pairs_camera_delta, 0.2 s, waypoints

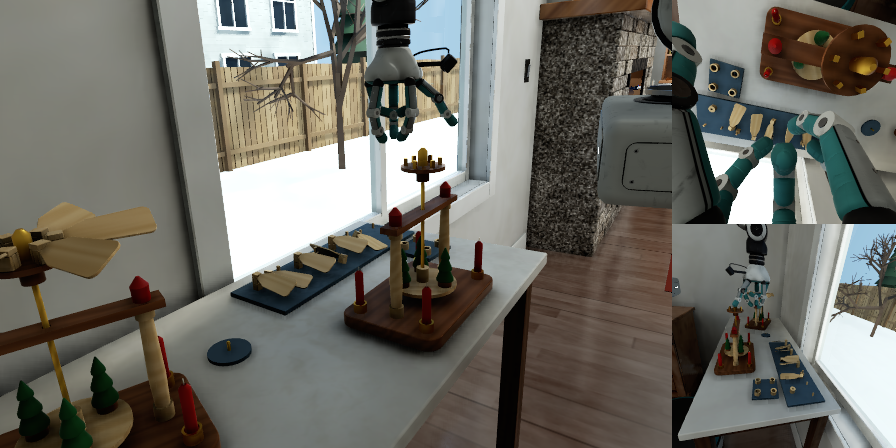R 108 -169 874, 5 95 31, -98 11 -18, 99, tips 0 -115 131, 19 -6 146, 20 28 146, 13 -18 100, -20 -6 146. Base. Camera 423, -5 -95 -31

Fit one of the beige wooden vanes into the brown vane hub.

position x=+1 y=+0 z=+0 grip=+4 thumb thumb_x=+0 thumb_y=-7 thumb_z=-6 index index_x=+0 index_y=+0 index_z=+0 middle middle_x=+0 middle_y=-1 middle_z=+0 ring ring_x=+0 ring_y=+1 ring_z=-7 little little_x=+0 little_y=+0 little_z=+0 | base forward=+0 left=+0 turn_left=+0.0
